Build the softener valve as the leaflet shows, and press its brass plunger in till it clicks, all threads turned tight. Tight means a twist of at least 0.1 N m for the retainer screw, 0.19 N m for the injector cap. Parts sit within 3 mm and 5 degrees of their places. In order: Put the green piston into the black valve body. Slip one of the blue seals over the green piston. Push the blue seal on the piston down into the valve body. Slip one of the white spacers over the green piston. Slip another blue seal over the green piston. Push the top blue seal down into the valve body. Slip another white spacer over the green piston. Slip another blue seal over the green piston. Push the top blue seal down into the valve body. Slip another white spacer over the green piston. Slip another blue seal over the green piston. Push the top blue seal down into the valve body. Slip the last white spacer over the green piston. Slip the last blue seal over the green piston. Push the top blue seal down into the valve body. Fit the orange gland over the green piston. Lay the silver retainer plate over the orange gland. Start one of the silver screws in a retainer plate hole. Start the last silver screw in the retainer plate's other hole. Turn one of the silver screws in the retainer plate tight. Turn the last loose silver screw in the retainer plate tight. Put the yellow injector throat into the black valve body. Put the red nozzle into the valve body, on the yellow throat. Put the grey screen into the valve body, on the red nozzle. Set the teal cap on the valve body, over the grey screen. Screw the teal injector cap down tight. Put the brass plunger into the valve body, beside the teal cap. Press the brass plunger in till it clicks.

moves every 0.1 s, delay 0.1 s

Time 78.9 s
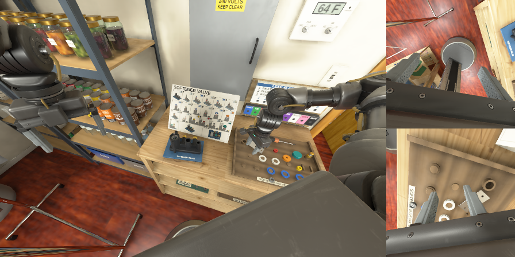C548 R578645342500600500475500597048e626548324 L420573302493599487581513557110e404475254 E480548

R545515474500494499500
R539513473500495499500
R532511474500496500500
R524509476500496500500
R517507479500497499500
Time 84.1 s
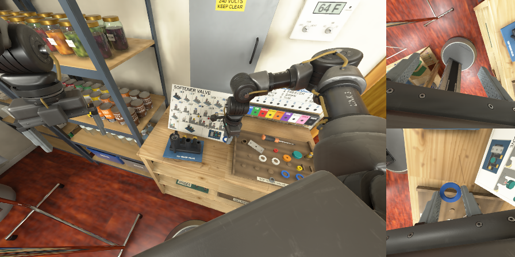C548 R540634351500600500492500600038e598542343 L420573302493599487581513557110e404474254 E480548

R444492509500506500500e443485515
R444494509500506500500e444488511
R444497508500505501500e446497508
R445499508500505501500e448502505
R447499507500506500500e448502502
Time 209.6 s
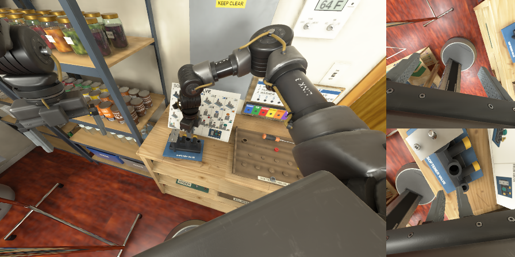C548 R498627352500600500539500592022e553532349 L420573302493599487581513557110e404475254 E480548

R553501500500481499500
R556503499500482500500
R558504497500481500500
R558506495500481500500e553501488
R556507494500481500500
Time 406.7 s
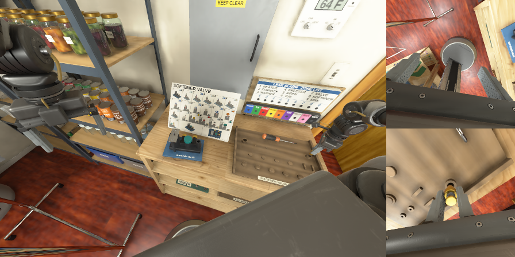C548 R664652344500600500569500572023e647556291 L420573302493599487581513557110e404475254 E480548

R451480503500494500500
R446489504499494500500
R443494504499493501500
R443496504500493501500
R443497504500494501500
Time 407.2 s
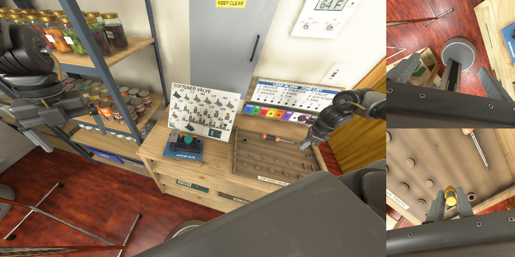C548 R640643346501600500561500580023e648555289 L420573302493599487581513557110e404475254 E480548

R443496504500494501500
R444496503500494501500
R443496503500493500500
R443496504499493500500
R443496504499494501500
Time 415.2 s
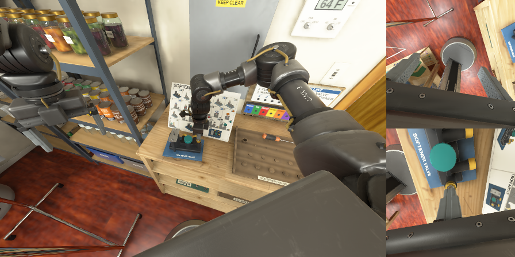C548 R507637355501600500514500599000e561541351 L420573302493599487581513557110e404475254 E480548

R500517500
R500518500
R500520500
hold
hold
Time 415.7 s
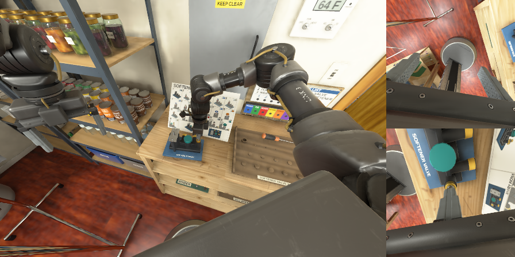C548 R506638357500600501514499599000e560542352 L420573303493599488581512557110e404475256 E480548

hold
R500517500
R500512500
R500503500
R500493500499500501540
R500477499500500501540
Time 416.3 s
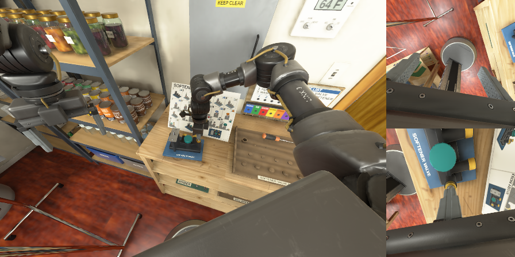C548 R507638356501600500514500599000e561542351 L420573302493599488581513557110e404475254 E480548

R501462497500500500540
R504457492500500500540e507467494
R506461487500500500535e507461491
R508470484e508467491
R509478482500500500500
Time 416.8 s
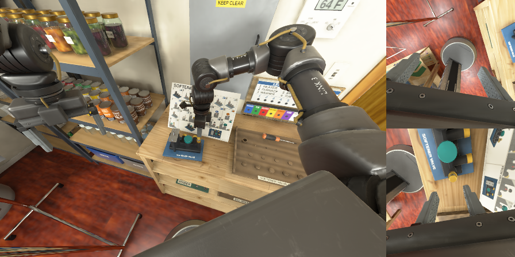C548 R508621353500600500514500599053e564529349 L420573302493599488581513557110e404475254 E480548

R509485483
R508490486
R506494490
R503496494
R501498497
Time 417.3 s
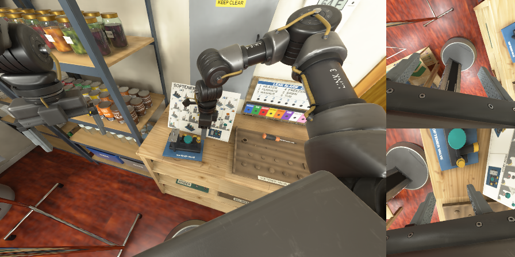C548 R512613345500600500514500599060e569522346 L420573302493599487581513557110e404475254 E480548

hold
hold
hold
hold
R500500500
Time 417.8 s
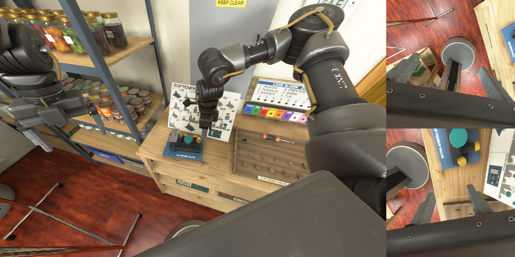C548 R513613344500600500514500599060e570522346 L420573302493599487581513557110e404475254 E480548

hold
hold
hold
hold
hold
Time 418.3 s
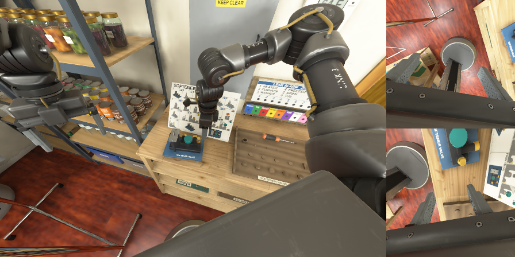C548 R513613344500600500514500599060e570522346 L420573302493599487581513557110e404475254 E480548

done
